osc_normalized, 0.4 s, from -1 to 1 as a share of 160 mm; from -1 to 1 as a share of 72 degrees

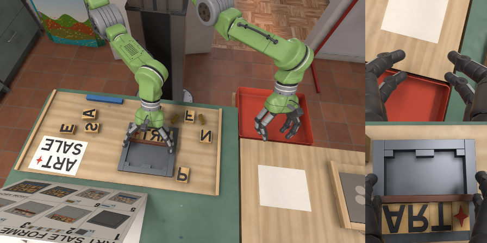R 539 82 56, 50 -3 -87, 0 -100 4, 126, tips 18 -77 145, 18 78 145, -18 80 143, -18 -79 144. L 470 496 120, 49 11 -87, 23 -97 0, 60, tips 18 38 147, 18 -38 146, -18 -38 147, -18 38 147. Base. Camera 802 214 751, -47 -3 -88, -12 99 3

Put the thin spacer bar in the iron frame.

[0.004, 0.021, -0.035, 0.014, -0.001, -0.001, -1.00, 0.000, 0.000, 0.000, 0.000, 0.000, 0.000, 0.000, -0.019, 0.000, 0.000, 0.007, 0.000, 0.000, 0.000, 0.000, 0.000, 0.000, 0.000, 0.05, 0.000, 0.000, 0.000, 0.000, 0.000, 0.000, 0.000, 0.000, 0.000, 0.000, 0.000, 0.000, 0.000, 0.000, 0.000]
